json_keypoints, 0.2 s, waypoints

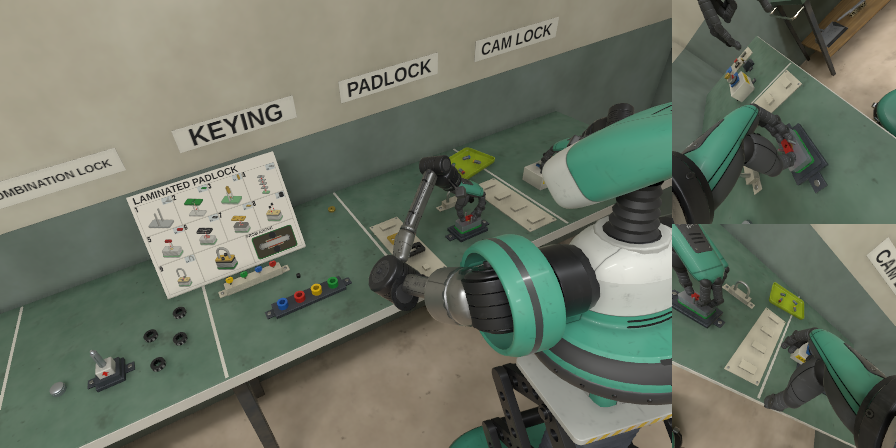R 463 -203 1021, 0 -1 -100, 98 19 0, 82, tips 15 -2 124, 24 95 125, 7 95 125, -10 40 66, -22 39 59. L 513 25 918, 2 0 -100, -7 100 0, 19, tips 15 -28 124, 23 -59 125, 6 -65 126, -10 -43 57, -22 -41 52. Camera -357 510 1701, 78 -9 -62, -22 -97 -13
{"right": {"points": [463.1, -201.7, 1140.9, 412.8, -212.1, 1021.1, 513.0, -193.0, 1020.7], "thumb": [15.1, -1.8, 124.4], "index": [24.0, 95.0, 125.0], "middle": [6.7, 95.4, 125.2], "ring": [-9.8, 40.2, 65.7], "little": [-21.7, 39.0, 59.3]}, "left": {"points": [510.3, 25.4, 1037.6, 511.3, 44.4, 917.6, 513.9, 5.8, 917.7], "thumb": [14.9, -28.3, 124.1], "index": [23.4, -58.7, 124.8], "middle": [5.7, -65.3, 125.7], "ring": [-9.9, -42.9, 57.1], "little": [-21.5, -41.0, 51.9]}}

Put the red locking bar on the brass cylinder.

{"right": {"points": [463.1, -201.5, 1140.9, 412.7, -212.0, 1021.1, 513.1, -192.8, 1020.8], "thumb": [15.4, -1.9, 124.3], "index": [24.0, 95.2, 125.0], "middle": [6.7, 95.6, 125.2], "ring": [-9.8, 40.3, 65.8], "little": [-21.1, 39.7, 58.6]}, "left": {"points": [510.3, 25.7, 1037.3, 511.2, 45.8, 917.2, 514.0, 4.9, 917.4], "thumb": [15.0, -28.1, 124.2], "index": [23.4, -60.7, 124.8], "middle": [5.7, -67.3, 125.7], "ring": [-10.8, -43.1, 56.3], "little": [-21.1, -41.0, 52.0]}}
